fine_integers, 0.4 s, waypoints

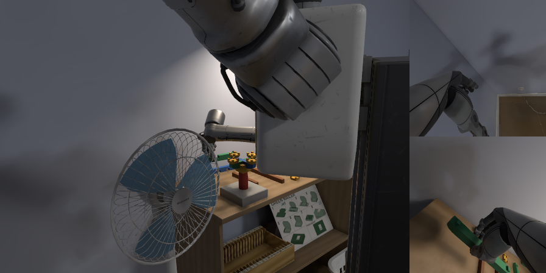R 498 -671 151, -14 -17 -98, 72 -69 2, 13, tips 16 35 134, 26 64 135, 7 64 135, -11 47 60. L 599 268 630, 0 0 -100, -100 0 0, 104, tips 9 10 133, 25 -112 135, 6 -113 135, -11 -113 131. Base. Camera 8 659 629, 35 -90 -26, -94 -35 -5
49809,-67148,15095,27791,11808,-2949,1271,1602,3511,13402,2615,6372,13510,686,6433,13532,-1062,4682,6006,59928,26838,63005,22217,-22200,-33,10370,877,992,13309,2488,-11246,13485,649,-11258,13531,-1135,-11327,13128,0,0,0

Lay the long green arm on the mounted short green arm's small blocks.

39967,-60690,25287,26513,14170,-2887,54,1605,5513,12670,2423,5394,13147,585,5461,13105,-1061,4690,6007,59953,26850,62986,22231,-22198,-11,10370,877,992,13309,2488,-11246,13485,649,-11258,13531,-1135,-11327,13128,12,4,-1
